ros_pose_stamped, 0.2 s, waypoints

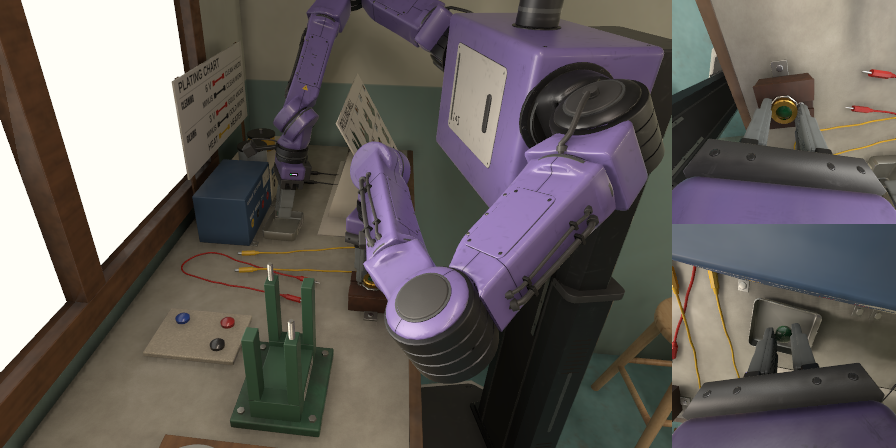R 443 -224 853, 17 2 -98, 16 -99 1, 23. L 285 47 856, 0 0 -100, 85 -52 0, 35. Base. Camera 431 726 1377, -10 -85 -51, -99 11 1
right_pose: {position: {x: 0.4429, y: -0.2243, z: 0.8530}, orientation: {x: -0.993, y: -0.078, z: -0.088, w: 0.001}}
right_gripper: {position: 0.0225}
left_pose: {position: {x: 0.2849, y: 0.0473, z: 0.8563}, orientation: {x: 0.872, y: 0.489, z: 0.000, w: 0.001}}
left_gripper: {position: 0.0348}
base: {forward: 0.0000, left: 0.0000, turn_left: 0.000}

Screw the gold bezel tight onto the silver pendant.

right_pose: {position: {x: 0.4429, y: -0.2246, z: 0.8531}, orientation: {x: -0.993, y: -0.078, z: -0.088, w: 0.001}}
right_gripper: {position: 0.0147}
left_pose: {position: {x: 0.2849, y: 0.0473, z: 0.8554}, orientation: {x: 0.986, y: 0.165, z: 0.003, w: 0.004}}
left_gripper: {position: 0.0248}
base: {forward: 0.0001, left: 0.0000, turn_left: 0.000}
